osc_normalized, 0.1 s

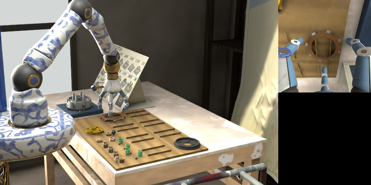R 421 310 54, 0 0 -100, 26 97 0, 125, tips 0 -71 147, 61 35 147, -61 35 147. Base. Camera 144 -1590 708, 20 94 -29, 98 -21 1

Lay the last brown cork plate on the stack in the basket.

[0.000, 0.000, -0.026, 0.000, 0.000, 0.000, -0.77, 0.000, 0.000, 0.000, 0.000, 0.000, 0.000, 0.000, 0.000, 0.000, 0.000, 0.000, 0.000]
